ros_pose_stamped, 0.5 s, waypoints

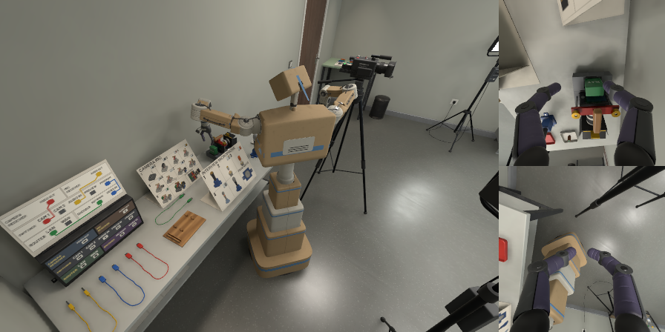R 398 -439 1057, 0 0 -100, -46 -89 0, 17, tips 0 -17 146, 0 16 146. L 375 493 1068, 2 -1 -100, 80 60 1, 67, tips 0 42 146, 0 -42 146. Base. Camera -1147 547 2033, 76 -19 -63, -24 -97 0
right_pose: {position: {x: 0.3981, y: -0.4387, z: 1.0570}, orientation: {x: 0.972, y: -0.234, z: 0.001, w: 0.000}}
right_gripper: {position: 0.0169}
right_thumb: {thumb_x: 0.0000, thumb_y: -0.0171, thumb_z: 0.1462}
right_index: {index_x: 0.0000, index_y: 0.0164, index_z: 0.1463}
left_pose: {position: {x: 0.3746, y: 0.4926, z: 1.0684}, orientation: {x: 0.449, y: 0.893, z: 0.001, w: 0.011}}
left_gripper: {position: 0.0673}
left_thumb: {thumb_x: 0.0000, thumb_y: 0.0423, thumb_z: 0.1463}
left_index: {index_x: 0.0000, index_y: -0.0416, index_z: 0.1464}
base: {forward: 0.0000, left: 0.0000, turn_left: 0.000}

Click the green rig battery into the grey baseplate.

right_pose: {position: {x: 0.3987, y: -0.4388, z: 1.0565}, orientation: {x: 0.972, y: -0.234, z: 0.000, w: 0.000}}
right_gripper: {position: 0.0167}
right_thumb: {thumb_x: 0.0000, thumb_y: -0.0165, thumb_z: 0.1463}
left_pose: {position: {x: 0.3730, y: 0.4935, z: 1.0693}, orientation: {x: 0.449, y: 0.894, z: -0.001, w: 0.007}}
left_gripper: {position: 0.0671}
left_index: {index_x: 0.0000, index_y: -0.0413, index_z: 0.1464}
